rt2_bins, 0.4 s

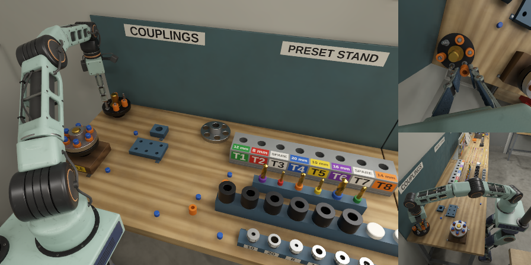R 638 277 131, 0 0 -100, -81 -59 0, 25. Base. Camera -225 -414 797, 72 21 -66, 28 -96 -1

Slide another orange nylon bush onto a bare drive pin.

0 128 128 124 128 128 128 226 128 128 128
